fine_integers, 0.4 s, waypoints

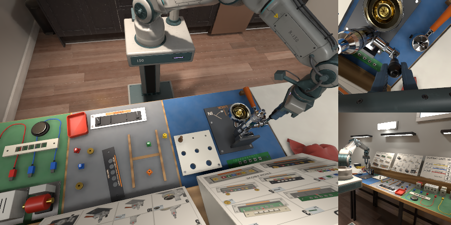R 605 408 200, -1 0 -100, -71 71 1, 23. Base. Camera 826 -71 707, -48 14 -87, 18 98 6
60527,40845,19992,12002,-28970,-52,2315,0,0,0

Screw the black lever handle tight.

60554,40801,20091,12049,-28919,21,3716,-5,2,3
